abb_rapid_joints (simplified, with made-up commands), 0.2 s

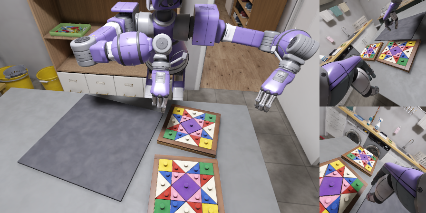R joints 122 19 -82 114 57 -99 90, 485 39 132, 0 1 -100, 100 1 0, 14, tips 15 27 125, 15 68 126, 6 43 74, -10 40 66. L joints 32 81 19 102 104 -79 -29, 446 404 150, 0 0 -100, -76 65 0, 25, tips 15 -27 124, 21 -67 125, 4 -67 125, -12 -67 122. Torso joints 367. Base. Camera 1040 86 638, -74 -8 -67, -11 99 1
T_ROB_R: MoveAbsJ [121.6,18.6,-81.7,114.5,56.5,-99.1,90.3], v10, fine, tool0;
T_ROB_R: g_MoveTo 13.9;
T_ROB_R: Set_thumb [15.0,26.5,124.6];
T_ROB_R: Set_index [15.1,67.8,126.0];
T_ROB_R: Set_middle [6.5,43.1,74.2];
T_ROB_R: Set_ring [-9.8,40.0,65.9];
T_ROB_L: MoveAbsJ [31.7,81.3,19.3,102.4,103.6,-78.6,-28.8], v10, fine, tool0;
T_ROB_L: g_MoveTo 25.1;
T_ROB_L: Set_thumb [15.0,-26.8,124.5];
T_ROB_L: Set_index [21.0,-66.9,125.5];
T_ROB_L: Set_middle [4.1,-67.0,125.2];
T_ROB_L: Set_ring [-12.4,-67.1,121.6];
Set_torso [366.9];
Set_base [0.0,0.0,0.0];

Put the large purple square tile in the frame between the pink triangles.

T_ROB_R: MoveAbsJ [121.7,26.7,-81.3,119.1,57.5,-97.3,87.4], v300, fine, tool0;
T_ROB_R: g_MoveTo 13.6;
T_ROB_R: Set_thumb [14.5,26.0,124.5];
T_ROB_R: Set_index [15.0,67.5,125.9];
T_ROB_R: Set_middle [6.4,43.2,74.5];
T_ROB_R: Set_ring [-9.8,40.0,65.1];
T_ROB_L: MoveAbsJ [31.8,81.5,19.4,102.5,103.7,-78.7,-28.7], v10, fine, tool0;
T_ROB_L: g_MoveTo 24.7;
T_ROB_L: Set_thumb [15.2,-26.8,124.5];
T_ROB_L: Set_index [20.9,-67.0,124.6];
T_ROB_L: Set_middle [4.1,-66.5,125.4];
T_ROB_L: Set_ring [-12.5,-67.0,121.7];
Set_torso [365.9];
Set_base [0.0,0.1,0.0];
